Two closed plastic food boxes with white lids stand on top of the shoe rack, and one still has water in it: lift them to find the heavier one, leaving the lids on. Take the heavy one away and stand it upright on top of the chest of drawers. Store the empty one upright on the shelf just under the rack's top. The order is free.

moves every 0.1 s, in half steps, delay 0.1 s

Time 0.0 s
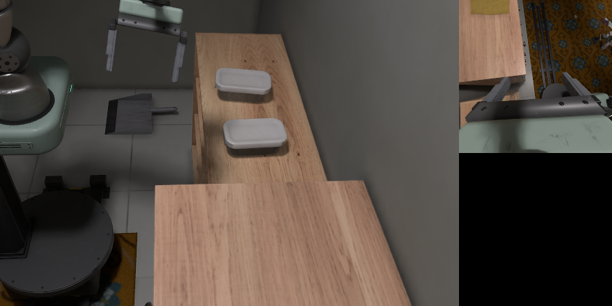C546 R473631425489583445401484495110e392562471

hold
B500498503
B500493512
B500485525
B500477537
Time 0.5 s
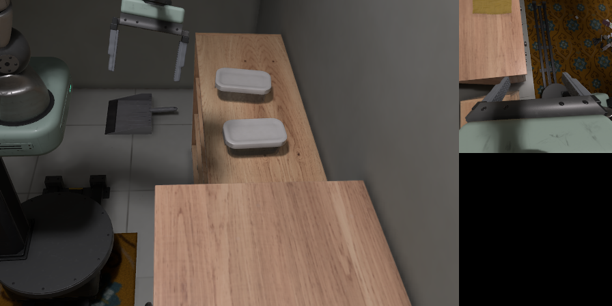C546 R475631426492583444402484491110e392562469

B499470547
B497465556
B495460564
B493457570
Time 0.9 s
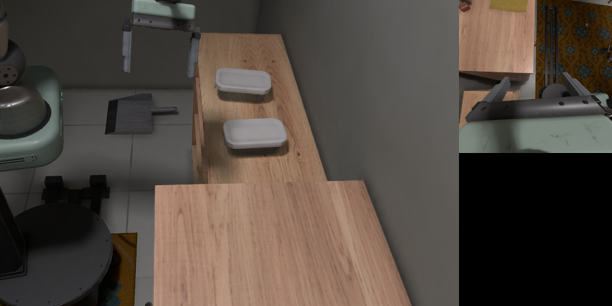C546 R481631427500583444404484478110e393562460

B491455573
B488454575
B485455574
B483457572
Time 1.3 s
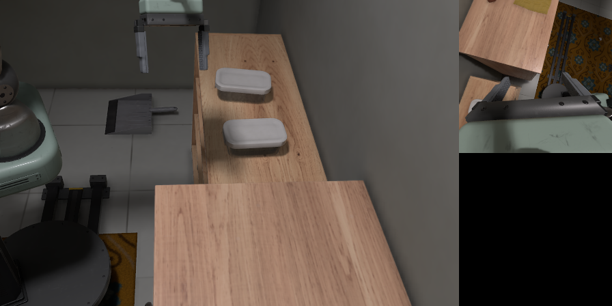C546 R488631431512583445412484456110e395562444

B482462568
B482467561
B483472553
B485478543
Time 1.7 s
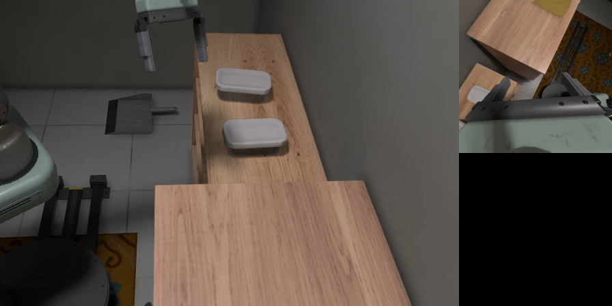C546 R489631435523583449422484439110e396562428

B489485532
B493491520
B497496509
hold
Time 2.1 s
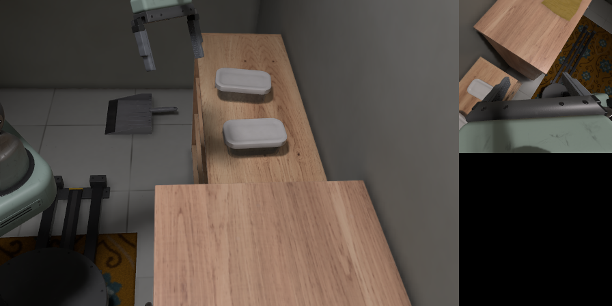C546 R488631437528583451428484433110e396562420

hold
hold
hold
hold
hold
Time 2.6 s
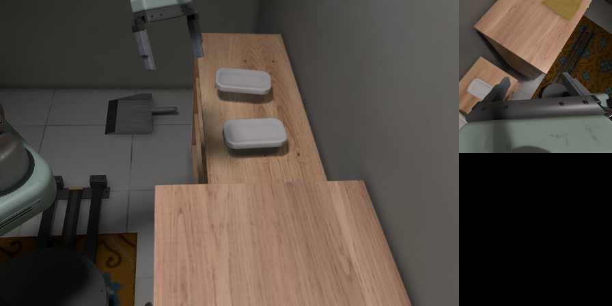C546 R488631437528583451428484433110e396562420

hold
R504500505497500499500
R510498513494498496500
R518496523493496492500
R523496532489496489500
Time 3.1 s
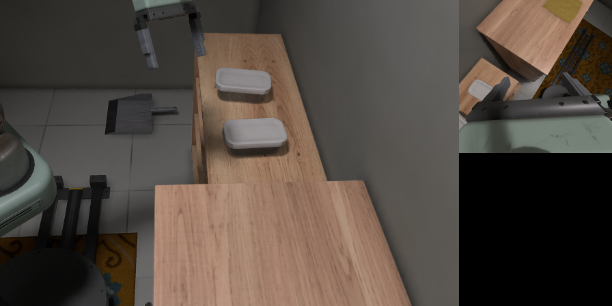C546 R489630439530581449428484432110e397562422

R530498542486494486500
R535500555483492483500
R540502568480490482500
R543508582479486480500e529518568
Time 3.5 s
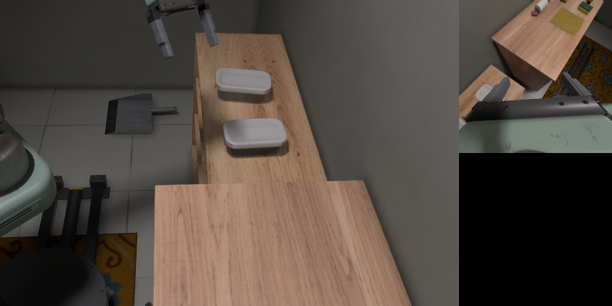C546 R496630449541570442430484431110e400564432

R544516595481482479500e533522569
R542526602483480479500e533530577
R540538618483478479500e533538584
R537552627485476478500e538546586
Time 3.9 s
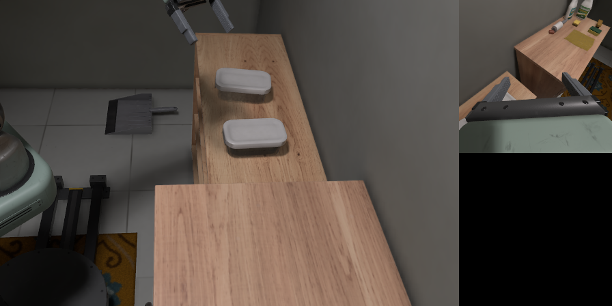C546 R506635471559554439437483424110e407569449

R534566631487472479500e537552584
R525582634492470484500e537558582
R515594636495470487500e537564578
R507606633497470488500e538572573
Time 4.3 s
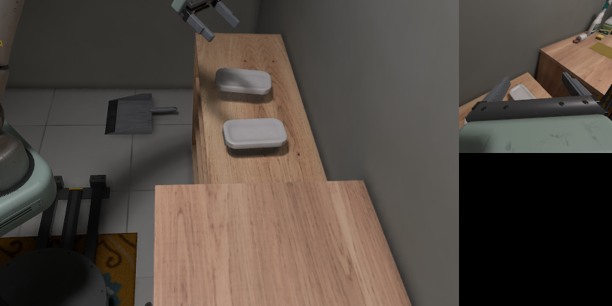C546 R513651501577539449452484414110e416581468

R498616626501470491500e535576568
R491622618503470497500e532576560
R481626611506470500500e530578555
R474626598507474502500e527578547
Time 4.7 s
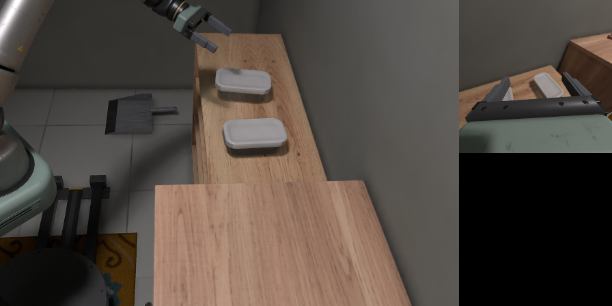C546 R512677528588535468471487405110e424598483

R469622585508476503500e524576540
R468614573510480505500e521572532
R467604563511482506500e519566527
R467592552509484507500e515558522
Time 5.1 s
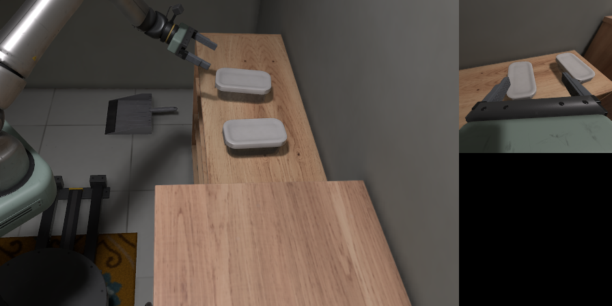C546 R505703546591539485487493401110e430615493

R469580542509488507500e513550516
R474568532509492505500e513546512
R478552521506494504500e508536510
R484536515503494503500e504522505
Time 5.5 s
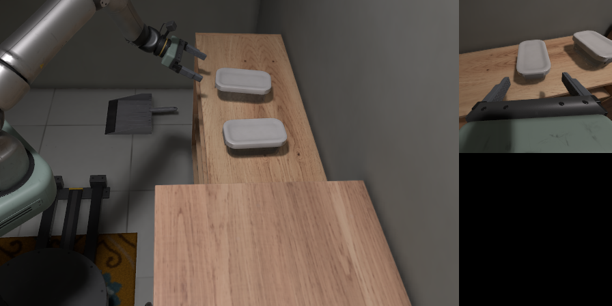C546 R498720555590544495495499400110e433627497

R491520510503496503500
hold
R500500500
hold
hold
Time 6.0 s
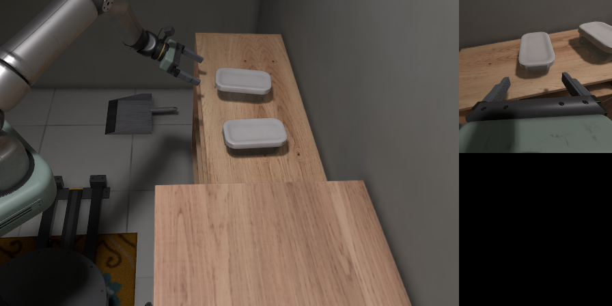C546 R497724557589545498497500400110e433631498

R508514499
R517532495
R530548495
R536552494
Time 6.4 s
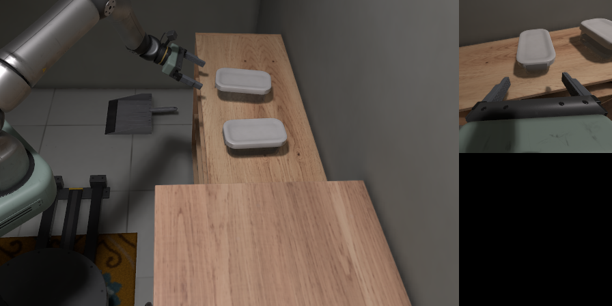C546 R501730556589545498497500400110e435636499

R541546495500498500500
R542532496
R542522498
R542514498
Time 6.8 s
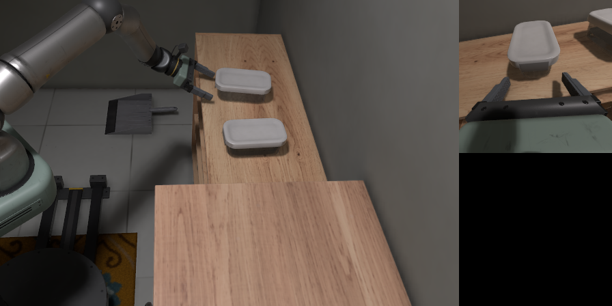C546 R509738555589545498498500400110e438643499

R544510498
R543506500
R539506500
R530504499
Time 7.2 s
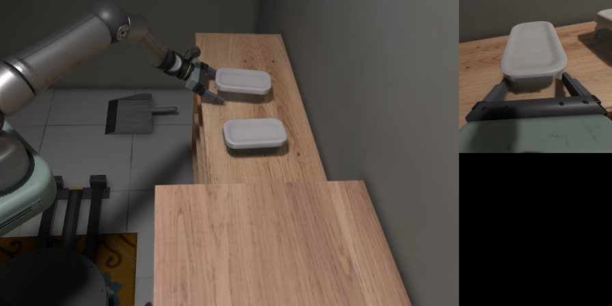C546 R518740555589545498498500400110e441648497

R517502500
hold
hold
hold
R500500500500500500460
